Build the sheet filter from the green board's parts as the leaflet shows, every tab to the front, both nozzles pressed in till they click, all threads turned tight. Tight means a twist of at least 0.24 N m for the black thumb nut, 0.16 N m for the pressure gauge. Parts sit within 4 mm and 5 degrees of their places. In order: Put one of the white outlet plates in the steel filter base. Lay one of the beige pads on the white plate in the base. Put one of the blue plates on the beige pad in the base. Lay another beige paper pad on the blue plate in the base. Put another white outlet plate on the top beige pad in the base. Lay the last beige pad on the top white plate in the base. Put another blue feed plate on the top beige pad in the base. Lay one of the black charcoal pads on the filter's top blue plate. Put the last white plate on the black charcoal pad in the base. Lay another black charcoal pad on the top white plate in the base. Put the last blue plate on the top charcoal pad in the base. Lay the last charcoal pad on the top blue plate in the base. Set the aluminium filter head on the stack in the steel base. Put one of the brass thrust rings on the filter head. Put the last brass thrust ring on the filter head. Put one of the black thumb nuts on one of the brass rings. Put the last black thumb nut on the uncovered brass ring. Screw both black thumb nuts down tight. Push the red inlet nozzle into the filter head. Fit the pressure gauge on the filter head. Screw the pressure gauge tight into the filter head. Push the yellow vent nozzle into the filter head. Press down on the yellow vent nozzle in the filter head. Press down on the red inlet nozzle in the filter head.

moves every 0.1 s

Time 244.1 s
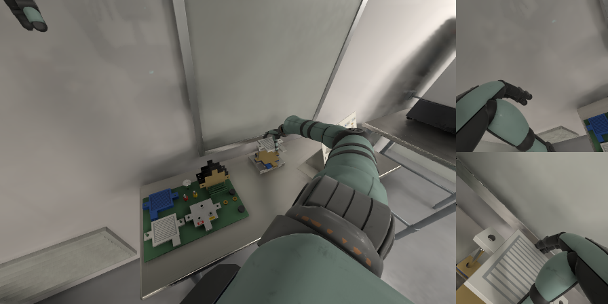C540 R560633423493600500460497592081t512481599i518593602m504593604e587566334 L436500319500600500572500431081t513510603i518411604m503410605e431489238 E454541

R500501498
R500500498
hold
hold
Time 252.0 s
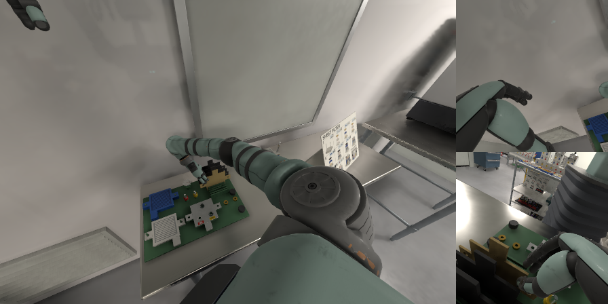C540 R475644369535590525541510409015t513525604i518553606m504554605e505579342 L437500319500600500572500431081t513510603i518411604m503410605e432489238 E454541

R504506499
R502503499
hold
hold
Rt500503500i500496500m500498500
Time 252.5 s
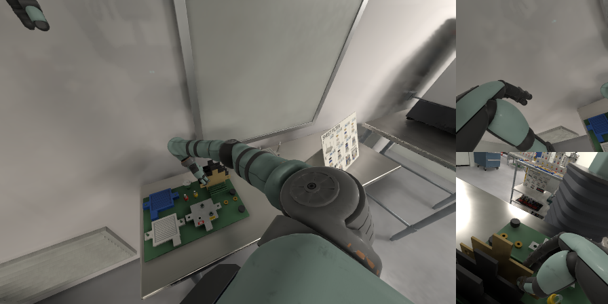C540 R475646369535590526541510409015t513525604i518553606m504554605e505581342 L437500319500600500572500431081t513510603i518411604m503410605e432489238 E454541

Rt500505500i500494500m500495500
Ri500494500
Rt500504500i500493499m500495500
Rt500504500i500494499m500495500
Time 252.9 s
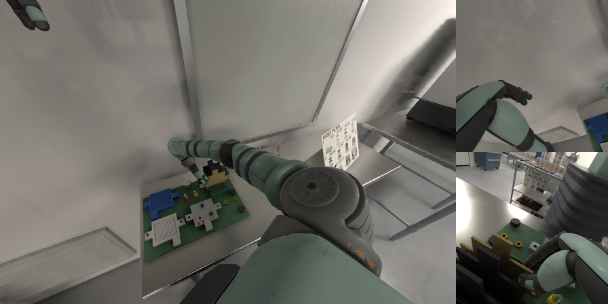C540 R475646369535590526541510409005t513530604i518547606m504549605e505581342 L437500319500600500572500431081t513510603i518411604m503410605e432489238 E454541

Rt500504500i500495500m500495500
Rt500499500i499500500m500495500
Rt500503499i500498499m500500499
Rt501509497i499495498m500499499
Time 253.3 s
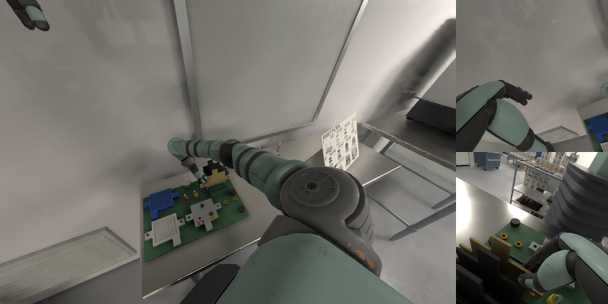C540 R475646369535590526541510409002t513530605i517544606m504545606e505581342 L437500319500600500572500431081t513510603i518411604m503410605e432489238 E454541

Rt501515495i500492497m500498498
Rt501515495i499491496m500497498
Ri499490496m500496498
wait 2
R500492498
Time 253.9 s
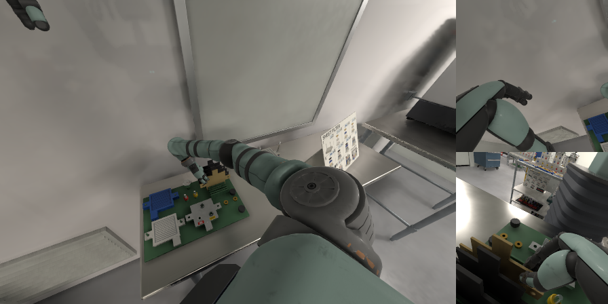C540 R475646369535590526541510409000t512532604i517544606m503545605e505581342 L437500319500600500572500431081t513510603i518411604m503410605e432489238 E454541

R500485498
R502475496501500500500
R505466494503501499500
R513466488509503497500e525469519
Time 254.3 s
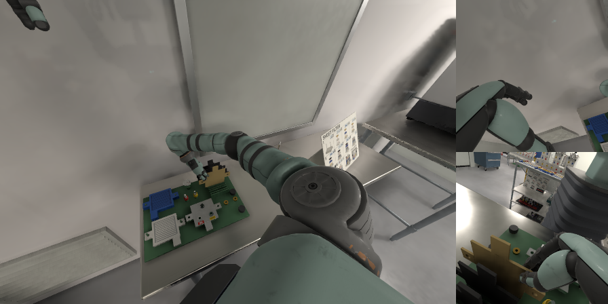C540 R476636368535589528540512409000t512532604i517544606m503545605e511575347 L437500319500600500572500431081t513510603i518411604m503410605e433489238 E454541

R523471483516505494500
R529477483522508492500
R531482486526509492500
R531487490528508492500
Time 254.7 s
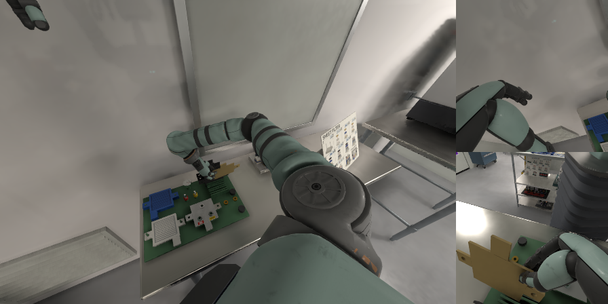C540 R488625362547573550534537414000t512533604i517544606m503545605e524562353 L437500319500600500572500431081t513510603i518411604m503410605e432488238 E454541

R531490494529508493500
R531492497530507495500
R532493499531504496500
R533494502531502498500
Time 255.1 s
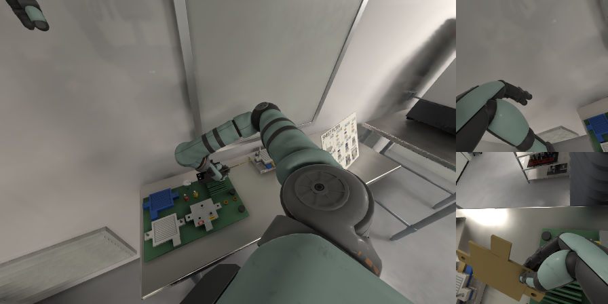C540 R502621362556540572532570436000t512533604i517544606m503545605e531555355 L437500319500600500572500431081t513510603i518411604m503410605e432489238 E454541

R533496505531501500500e516495501
R535497507531498501500e517500500
R536498510531495502500
R537499515528492504500
